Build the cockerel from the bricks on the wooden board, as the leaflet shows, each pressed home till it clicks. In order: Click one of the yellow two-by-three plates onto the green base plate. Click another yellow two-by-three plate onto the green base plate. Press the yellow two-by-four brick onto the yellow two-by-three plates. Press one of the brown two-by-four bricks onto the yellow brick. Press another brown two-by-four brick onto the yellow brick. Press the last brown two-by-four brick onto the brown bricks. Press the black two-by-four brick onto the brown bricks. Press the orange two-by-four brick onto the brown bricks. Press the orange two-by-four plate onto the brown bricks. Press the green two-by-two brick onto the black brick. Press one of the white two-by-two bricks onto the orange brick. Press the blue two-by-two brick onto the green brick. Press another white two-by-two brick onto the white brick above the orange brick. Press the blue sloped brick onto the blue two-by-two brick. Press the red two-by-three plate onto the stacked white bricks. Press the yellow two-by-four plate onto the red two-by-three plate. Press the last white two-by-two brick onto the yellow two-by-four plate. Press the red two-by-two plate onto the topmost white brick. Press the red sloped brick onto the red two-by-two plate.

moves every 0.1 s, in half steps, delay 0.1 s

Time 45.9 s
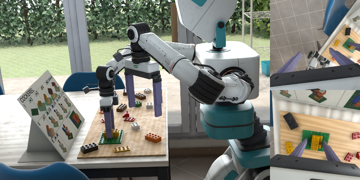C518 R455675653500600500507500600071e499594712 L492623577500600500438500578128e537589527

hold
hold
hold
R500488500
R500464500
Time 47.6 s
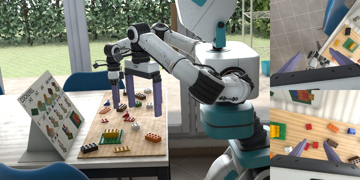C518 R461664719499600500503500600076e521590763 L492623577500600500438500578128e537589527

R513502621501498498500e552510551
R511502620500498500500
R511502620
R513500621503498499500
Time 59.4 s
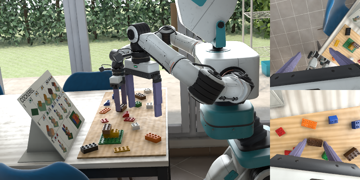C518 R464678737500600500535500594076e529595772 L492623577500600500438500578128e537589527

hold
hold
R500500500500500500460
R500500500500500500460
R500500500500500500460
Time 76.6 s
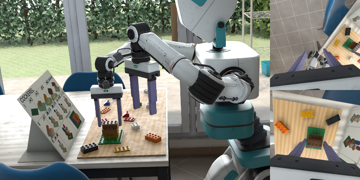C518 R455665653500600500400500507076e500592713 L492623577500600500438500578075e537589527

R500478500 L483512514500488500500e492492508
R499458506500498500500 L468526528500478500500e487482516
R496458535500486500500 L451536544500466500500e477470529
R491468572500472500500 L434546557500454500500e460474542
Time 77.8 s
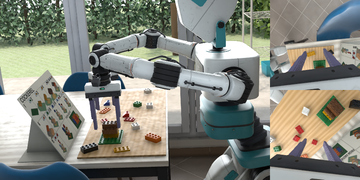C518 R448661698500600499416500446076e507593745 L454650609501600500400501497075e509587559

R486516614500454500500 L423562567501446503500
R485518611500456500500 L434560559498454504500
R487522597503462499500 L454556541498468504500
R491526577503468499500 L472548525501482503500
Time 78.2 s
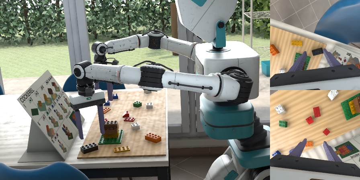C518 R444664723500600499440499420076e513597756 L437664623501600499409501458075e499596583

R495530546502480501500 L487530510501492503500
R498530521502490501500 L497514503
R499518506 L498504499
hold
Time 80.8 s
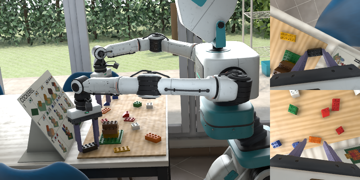C518 R443671735500600500454500411076e514601758 L433676626500600500414500450062e498603587

L518442514500514500500
L532432527500526500500
L544428539500536500500
L553434549499544497500
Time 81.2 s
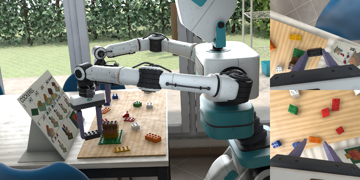C518 R443671735500600500454500411076e514601758 L438664631499600500407500463062e499597586

L561450555499548497500
L560472552501546498500
L551494544501540498500
L535510530501528498500
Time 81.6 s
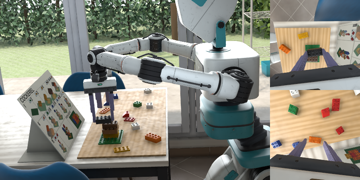C518 R443671735500600500454500411076e514601758 L451654642500600500400500497062e500590586

L517520516501514498500
L505520504
L500512500
hold
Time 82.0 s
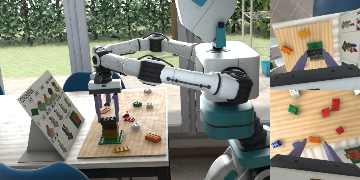C518 R443671735500600500454500411076e514601758 L454658645501600500400501507062e500591586

hold
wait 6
L500512500499500502500
L499524502
L499524502
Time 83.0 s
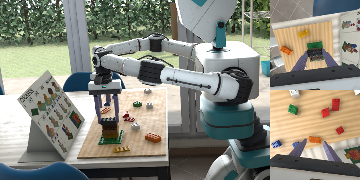C518 R443671735500600500454500411076e514601759 L454659645500600500400500507062e500592586

L500518500
L500512500
L499510502
hold
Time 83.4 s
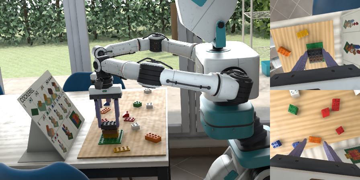C518 R443671735500600500454500411076e514601759 L454664645500600500400500507062e499594586

L500504500
L500504500
L500506500
L502508501
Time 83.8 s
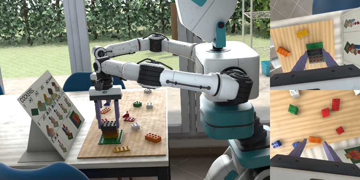C518 R443671735500600500454500411076e514601759 L454665646500600500400500507062e499594586

L503510499
L503512499
L503516499
L503518499499502497500
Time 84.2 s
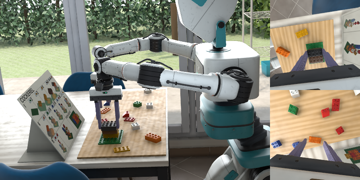C518 R443671735500600500454500411076e514601758 L454665646499600500400499507062e499594585

L503518499
hold
hold
L502508501498500499500
L500502500
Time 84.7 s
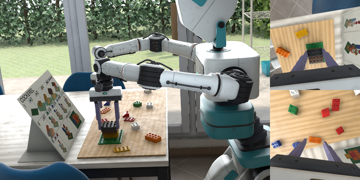C518 R443671735500600500454500411076e514601758 L454666646500600500400500507062e499595585

L500502500500500500500
hold
hold
hold
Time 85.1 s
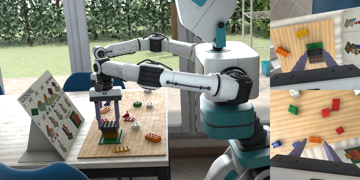C518 R443671735500600500454500411076e514601759 L454666646500600500400500507062e499595586

L500502500500500500513
hold
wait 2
L500500500
hold
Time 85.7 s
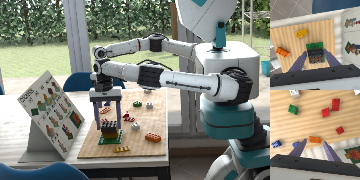C518 R443671735500600500454500411076e514601759 L454666646500600500400500507075e499595586

L500486500
L500466500
L516452498500508500500
L544450495500520500500e513462475
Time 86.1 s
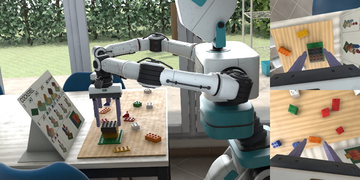C518 R443671735500600500454500411076e514601758 L455660646500600500400500510075e500592585

L572468490500534500500
L598494485500546500500
L609516484499550497500
L611528485499552497500
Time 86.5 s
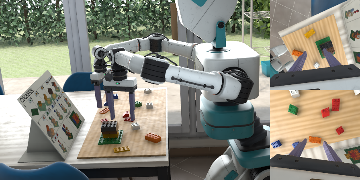C518 R443671735500600500454500411076e514601758 L472656643499600500407499536075e503587576

L604536486499550497500
L595542486499544497500
L574546490501534498500e501512483
L546546494501520498500
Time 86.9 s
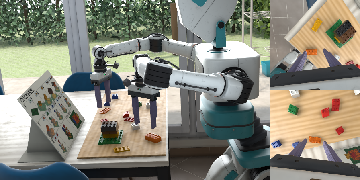C518 R443671735500600500454500411076e514601758 L495666641499600500427499568075e505589566

L523538497499510497500
L509522499
L502508501
hold
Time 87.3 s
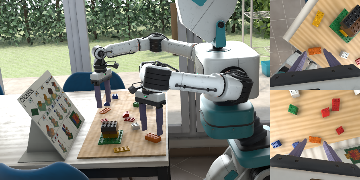C518 R443671735500600500454500411076e514601759 L499671640500600500430500571075e504592566

hold
hold
L502524501
L503546499
L503538499
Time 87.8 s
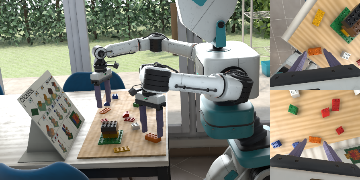C518 R443671735500600500454500411076e514601759 L499676640500600500430500571075e503594567

L500514500
L500504500
hold
hold
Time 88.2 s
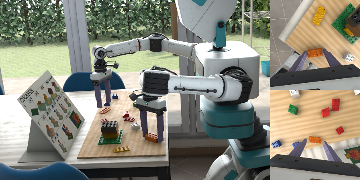C518 R443671735500600500454500411076e514601759 L499678640500600500430500571075e503595567

hold
L500498500500500500460
L500500500500500500460
L500500500500500500460
L500500500500500500460
L500500500500500500490
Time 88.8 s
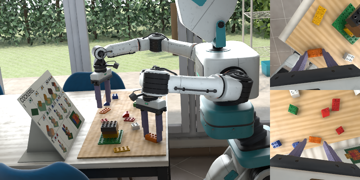C518 R443671735500600500454500411076e514601759 L499678640500600500430500571062e503595567

L500500500500500500490
L500490500500500500490
L497474501
L486458507500494500500
L467446516500484500500
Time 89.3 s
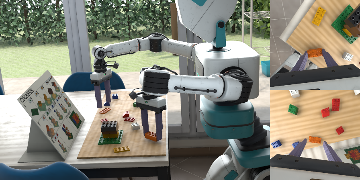C518 R443671735500600500454500411076e514601759 L499676640500600500430500571062e503594567

L444442528500472500500
L425442537500464500500
L414448544500460500500e495476557
L408454547499456502500
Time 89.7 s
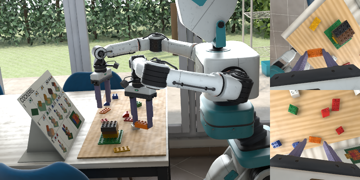C518 R443671735500600500454500411076e514601759 L485662647501600500415501553062e502588576

L406462547501456503500
L409472546501458503500
L417488541501460503500
L430504535500466504500
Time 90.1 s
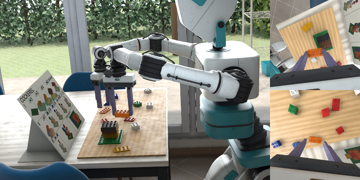C518 R443671735500600500454500411076e514601759 L467654656502600500403502526062e501588589

L449514524498476504500
L473522512499488502500
L489522504501496503500
L496514500
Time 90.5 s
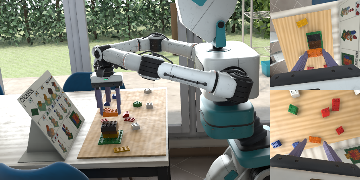C518 R443671735500600500454500411076e514601759 L456656661501600500400501507062e501591602

hold
hold
hold
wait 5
L500512500
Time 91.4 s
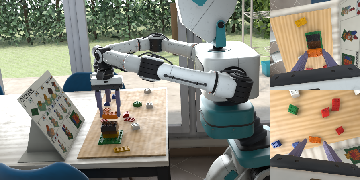C518 R443671735500600500454500411076e514601759 L455658661500600500400500507062e500592601

L498524499
L498524499
L500518500500502500500
L501512498
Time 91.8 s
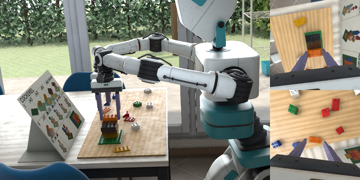C518 R443671735500600500454500411076e514601759 L455662661500600500400500507062e500594601

L499508497
L498506499
L500504500
L502504501
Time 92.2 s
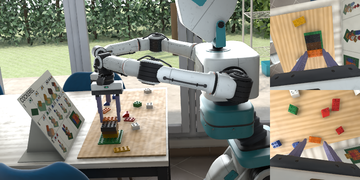C518 R443671735500600500454500411076e514601759 L455664661500600500400500508062e499595600

L500506500
L500506500
L500508500
L500512500
L500514500
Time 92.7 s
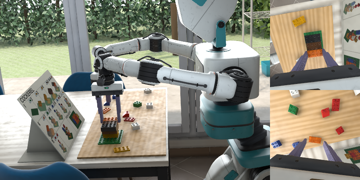C518 R443671735500600500454500411076e514601759 L455665661500600500400500508062e499595600

L500518500
L501520498
hold
hold
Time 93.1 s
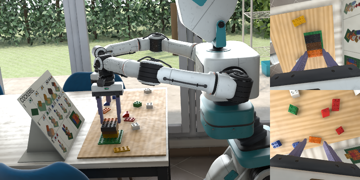C518 R443671735500600500454500411076e514601759 L455666661500600500400500508062e499596600

L500508500
L500502500
hold
L500500500
hold
hold
L500500500500500500513
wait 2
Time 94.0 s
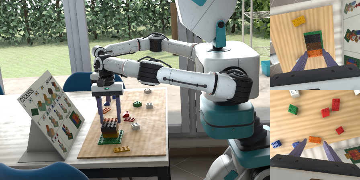C518 R443671735500600500454500411076e514601759 L455666661500600500400500508062e499596600

hold
hold
hold
L500488500
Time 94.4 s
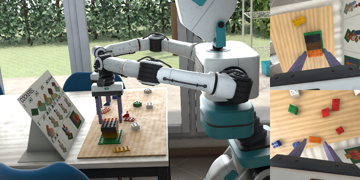C518 R443671735500600500454500411076e514601759 L455666661500600500400500508075e499596600

L500466500
L505446483500498500500
L513436454500496500500
L522438423500494500500
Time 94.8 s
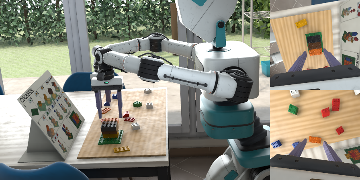C518 R443671735500600500454500411076e514601759 L456655656500600500400500506075e500590595

L531448402500492500500
L533454392499490497500e524464393
L534458391499490497500e533468397
L535458389499490497500
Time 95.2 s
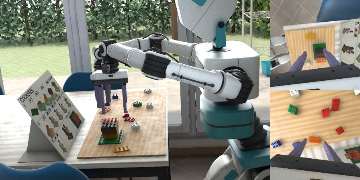C518 R443671735500600500454500411076e514601758 L463645637499600500400499500075e504583577

L536458387499490497500
L535458389499490497500
L535458389499490497500
L535460389499490497500
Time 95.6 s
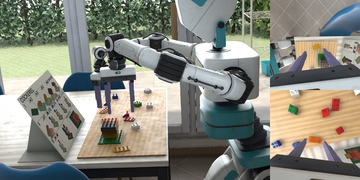C518 R443671735500600500454500411076e514601758 L471636612499600501400499493075e514580555

L535460389498490499500e560500426
L532466394498492499500e558504436
L529478408499492497500e551510448
L521496431
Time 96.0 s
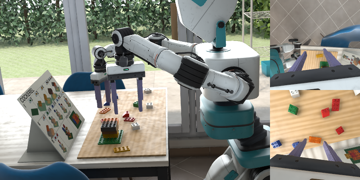C518 R443671735500600500454500411076e514601759 L479627587499600501401499485075e530582535

L511514459
L506518481498498499500
L502510494
hold
